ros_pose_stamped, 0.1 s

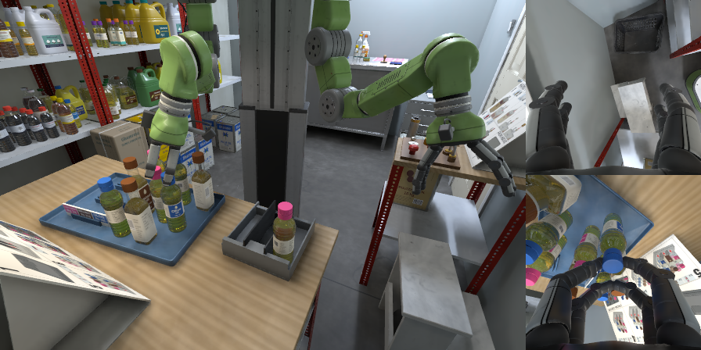R 512 -142 176, 17 -34 -93, 90 44 0, 21, tips 18 -19 146, 18 18 146, -18 5 141, -18 -5 141. L 422 484 172, 33 27 -91, -45 -80 -40, 126, tips 18 74 147, 18 -74 147, -18 -74 147, -18 74 147. Base. Camera 942 193 472, -83 -19 -52, -22 98 -1
right_pose: {position: {x: 0.5116, y: -0.1417, z: 0.1760}, orientation: {x: 0.517, y: 0.834, z: -0.100, w: 0.165}}
right_gripper: {position: 0.0206}
right_thumb: {thumb_x: 0.0181, thumb_y: -0.0185, thumb_z: 0.1461}
right_index: {index_x: 0.0184, index_y: 0.0181, index_z: 0.1464}
right_middle: {middle_x: -0.0184, middle_y: 0.0049, middle_z: 0.1414}
right_ring: {ring_x: -0.0184, ring_y: -0.0054, ring_z: 0.1413}
left_pose: {position: {x: 0.4217, y: 0.4843, z: 0.1725}, orientation: {x: -0.940, y: 0.262, z: -0.124, w: 0.177}}
left_gripper: {position: 0.1261}
left_thumb: {thumb_x: 0.0184, thumb_y: 0.0740, thumb_z: 0.1466}
left_index: {index_x: 0.0184, index_y: -0.0741, index_z: 0.1465}
left_middle: {middle_x: -0.0184, middle_y: -0.0741, middle_z: 0.1465}
left_ring: {ring_x: -0.0184, ring_y: 0.0741, ring_z: 0.1465}
base: {forward: 0.0000, left: 0.0000, turn_left: 0.000}

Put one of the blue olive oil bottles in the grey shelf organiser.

right_pose: {position: {x: 0.5130, y: -0.1343, z: 0.1975}, orientation: {x: 0.473, y: 0.860, z: -0.092, w: 0.170}}
right_gripper: {position: 0.0058}
right_thumb: {thumb_x: 0.0182, thumb_y: 0.0071, thumb_z: 0.1341}
right_index: {index_x: 0.0184, index_y: -0.0162, index_z: 0.1284}
right_middle: {middle_x: -0.0184, middle_y: -0.0136, middle_z: 0.1309}
right_ring: {ring_x: -0.0184, ring_y: 0.0125, ring_z: 0.1315}
left_pose: {position: {x: 0.4216, y: 0.4844, z: 0.1724}, orientation: {x: -0.940, y: 0.262, z: -0.124, w: 0.178}}
base: {forward: 0.0001, left: 0.0000, turn_left: 0.000}
